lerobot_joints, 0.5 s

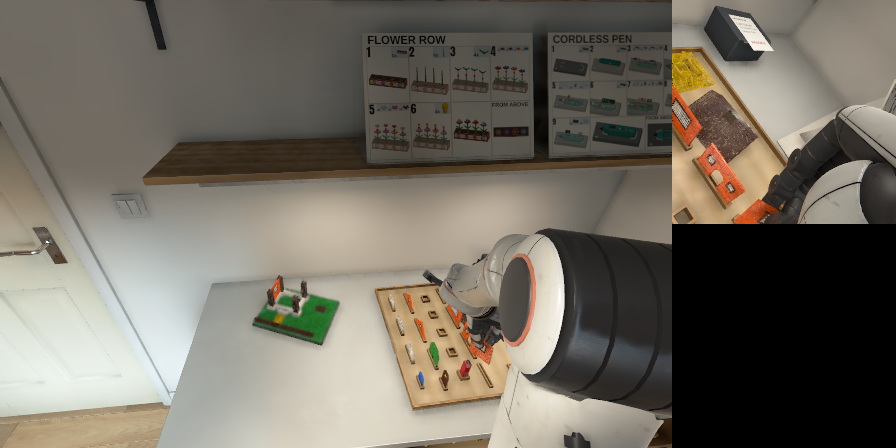R joints 21 10 127 -74 38 86, 501 -272 139, -6 -6 -100, 40 -91 3, 0, tips 21 57 176, 33 75 178, 9 76 177, -14 60 80, -31 59 72. Torso joints 536. Base. Camera 30 148 824, 84 -7 -54, -9 -100 0
{"j1.pos": 20.6, "j2.pos": 9.7, "j3.pos": 127.1, "j4.pos": -73.5, "j5.pos": 38.4, "j6.pos": 86.4, "grip.pos": 0, "thumb_x.pos": 21.1, "thumb_y.pos": 56.9, "thumb_z.pos": 176.0, "index_x.pos": 33.2, "index_y.pos": 74.5, "index_z.pos": 178.4, "middle_x.pos": 8.9, "middle_y.pos": 75.7, "middle_z.pos": 177.1, "ring_x.pos": -14.2, "ring_y.pos": 60.3, "ring_z.pos": 79.8, "little_x.pos": -31.2, "little_y.pos": 59.2, "little_z.pos": 72.4, "t1.pos": 536.3, "forward.pos": 0.0, "left.pos": 0.0, "turn_left.pos": 0.0}

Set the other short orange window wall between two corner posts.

{"j1.pos": 20.7, "j2.pos": 7.2, "j3.pos": 125.7, "j4.pos": -54.4, "j5.pos": 28.5, "j6.pos": 55.0, "grip.pos": 0, "thumb_x.pos": 24.4, "thumb_y.pos": 84.8, "thumb_z.pos": 164.8, "index_x.pos": 30.0, "index_y.pos": 60.0, "index_z.pos": 172.2, "middle_x.pos": 7.8, "middle_y.pos": 63.6, "middle_z.pos": 171.1, "ring_x.pos": -15.0, "ring_y.pos": 61.6, "ring_z.pos": 79.0, "little_x.pos": -30.3, "little_y.pos": 59.2, "little_z.pos": 72.8, "t1.pos": 536.3, "forward.pos": 0.0, "left.pos": -0.1, "turn_left.pos": 0.0}
